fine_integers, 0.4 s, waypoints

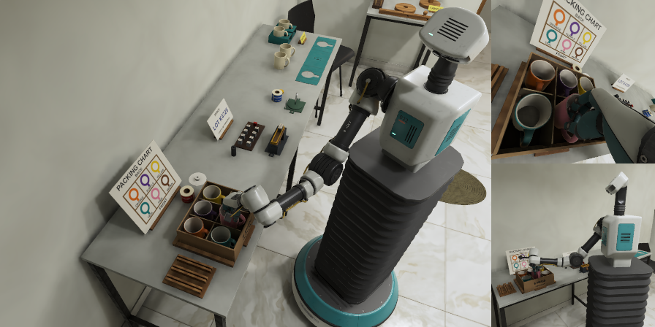R 548 -280 126, -3 3 -100, 8 -100 -4, 0, tips 17 36 126, 24 51 121, 4 51 118, -10 40 66, -21 39 60. Base. Camera 997 335 1227, -43 -53 -73, -78 62 1
54827,-27993,12580,-31033,-1178,492,0,1684,3611,12575,2386,5070,12066,437,5102,11807,-1003,4014,6635,-2103,3871,5983,0,0,0

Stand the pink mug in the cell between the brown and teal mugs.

54739,-27928,8749,-31045,-1177,465,0,1642,6971,11014,1991,3848,11375,517,3966,11002,-1012,4033,6553,-2072,3863,5984,-12,-17,-1
